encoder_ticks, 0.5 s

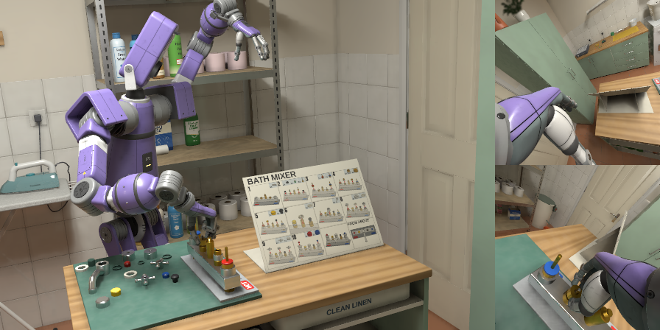R joints 45 41 -23 84 78 -83 -55, 476 -239 108, -1 0 -100, 32 95 0, 20, tips 15 29 124, 24 65 125, 6 64 125, -10 43 56. L joints 16 133 35 95 126 -83 28, 349 279 616, 0 0 -100, -100 0 0, 96, tips 15 12 123, 21 -106 124, 4 -106 125, -13 -107 122. Torso joints 525. Base. Camera 1443 -1408 704, -54 80 -24, 84 54 -7
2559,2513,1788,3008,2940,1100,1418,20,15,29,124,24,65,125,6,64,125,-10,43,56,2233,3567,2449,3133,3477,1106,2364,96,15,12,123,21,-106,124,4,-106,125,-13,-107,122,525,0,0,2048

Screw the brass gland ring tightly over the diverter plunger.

2438,2544,1838,3194,2735,1231,1854,5,17,39,121,23,61,124,6,58,122,-10,42,57,2233,3567,2449,3133,3477,1106,2364,96,15,12,123,21,-106,124,4,-106,125,-13,-107,122,525,0,0,2048
